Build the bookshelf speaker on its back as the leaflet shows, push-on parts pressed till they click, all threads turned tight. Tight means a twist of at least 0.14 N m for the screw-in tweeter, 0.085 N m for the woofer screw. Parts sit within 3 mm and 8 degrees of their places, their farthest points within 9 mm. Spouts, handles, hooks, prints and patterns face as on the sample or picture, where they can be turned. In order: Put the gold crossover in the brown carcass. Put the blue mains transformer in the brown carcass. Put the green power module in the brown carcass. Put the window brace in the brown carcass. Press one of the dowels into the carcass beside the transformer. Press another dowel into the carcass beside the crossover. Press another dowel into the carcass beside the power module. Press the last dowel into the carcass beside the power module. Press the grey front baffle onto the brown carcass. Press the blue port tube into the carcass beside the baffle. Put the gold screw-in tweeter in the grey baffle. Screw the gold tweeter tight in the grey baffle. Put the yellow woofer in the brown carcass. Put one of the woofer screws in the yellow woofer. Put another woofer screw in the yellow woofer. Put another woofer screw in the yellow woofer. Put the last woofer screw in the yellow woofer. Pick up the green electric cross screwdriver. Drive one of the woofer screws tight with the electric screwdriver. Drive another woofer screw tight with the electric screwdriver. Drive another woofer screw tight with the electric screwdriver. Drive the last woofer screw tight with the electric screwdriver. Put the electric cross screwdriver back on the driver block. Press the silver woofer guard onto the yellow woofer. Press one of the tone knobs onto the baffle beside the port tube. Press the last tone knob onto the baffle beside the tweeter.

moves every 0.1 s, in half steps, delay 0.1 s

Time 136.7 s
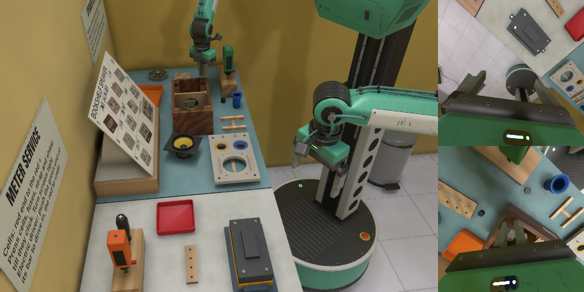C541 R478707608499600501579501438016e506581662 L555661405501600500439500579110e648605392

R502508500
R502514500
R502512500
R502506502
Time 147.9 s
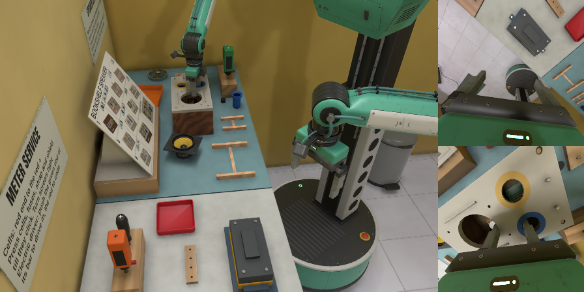C541 R471711583499600500523500597050e500599652 L555661405501600500439500579110e647606392

hold
R504496499
hold
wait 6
R502496500500500502514
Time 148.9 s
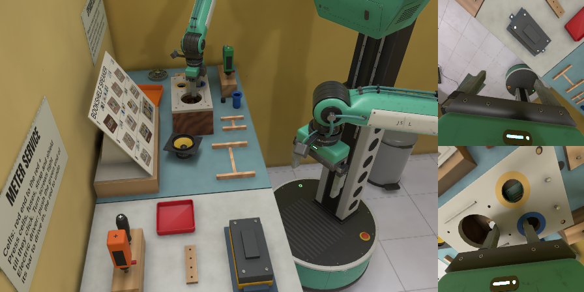C541 R471711583499600500524500597050e500599651 L555661405501600500439500579110e648605392

R502498500500500500500
R504498501
R502486502
R500466502
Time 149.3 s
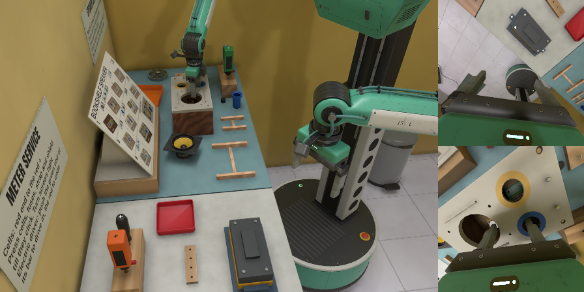C541 R471711583499600500524500597064e500599651 L555661405501600500439500579110e648605392

R507454505
R522456507500500500504
R549472516500502500500
R575494524
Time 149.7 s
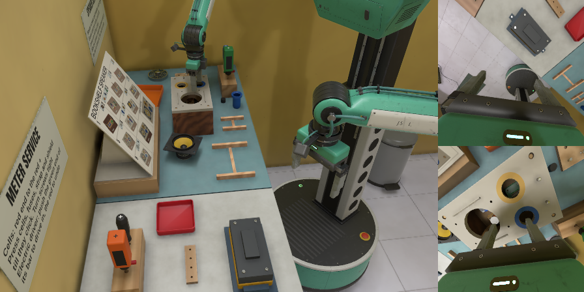C541 R473703584499600500524500597068e501593654 L555661405501600500439500579110e648605392

R597510532500502500500
R608518535
R611522537500502500500
R609526537500504500500
